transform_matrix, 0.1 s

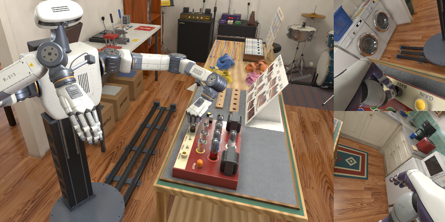R 524 -167 335, 0 0 -100, 100 0 0, 96, tips 15 -12 123, 21 106 124, 4 106 125, -13 107 122, -28 104 102. L 505 352 101, 0 0 -100, 16 99 0, 0, tips 15 -40 124, 17 -51 126, 6 -44 74, -10 -40 65, -21 -39 59. Base. Camera 1146 -461 788, -61 61 -51, 70 71 2
right matrix: 0.000 1.000 0.000 0.524 1.000 0.000 0.000 -0.167 0.000 0.000 -1.000 0.335; gripper: 0.096; thumb: 0.015 -0.012 0.123; index: 0.021 0.106 0.124; middle: 0.004 0.106 0.125; ring: -0.013 0.107 0.122; little: -0.028 0.104 0.102
left matrix: -0.987 0.161 -0.005 0.505 0.161 0.987 0.000 0.352 0.005 -0.001 -1.000 0.101; gripper: 0.000; thumb: 0.015 -0.040 0.124; index: 0.017 -0.051 0.126; middle: 0.006 -0.044 0.074; ring: -0.010 -0.040 0.065; little: -0.021 -0.039 0.059
base: 0.000 0.000 0.000

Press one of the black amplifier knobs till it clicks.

left matrix: -0.987 0.161 -0.005 0.505 0.161 0.987 0.000 0.352 0.005 -0.001 -1.000 0.095; thumb: 0.015 -0.044 0.123; index: 0.018 -0.046 0.124; middle: 0.006 -0.044 0.071; ring: -0.010 -0.040 0.063; little: -0.021 -0.039 0.056
